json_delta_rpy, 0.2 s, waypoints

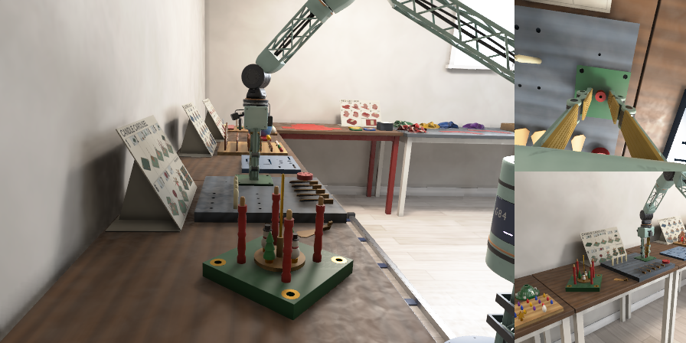R 874 -322 66, 0 0 -100, 1 -100 0, 42. Camera 917 1035 381, -4 -97 -22, -100 3 3

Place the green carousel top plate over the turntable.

{"arm": {"position": {"x": -0.2, "y": -1.0, "z": 0.2}, "rotation": {"roll": 0.0, "pitch": -0.1, "yaw": 0.8}, "grip": 0.11}}
